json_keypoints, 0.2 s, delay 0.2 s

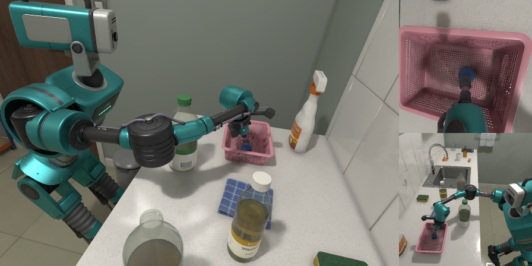R 581 70 40, 34 23 -91, 38 -92 -10, 40. Camera 532 -581 470, -14 83 -54, 97 21 7
{"arm": {"points": [541.0, 42.1, 149.8, 570.2, 97.9, 43.3, 592.8, 42.6, 37.4]}}

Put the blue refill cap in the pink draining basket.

{"arm": {"points": [519.2, 26.5, 232.1, 553.1, 85.5, 128.8, 575.9, 30.4, 122.2]}}
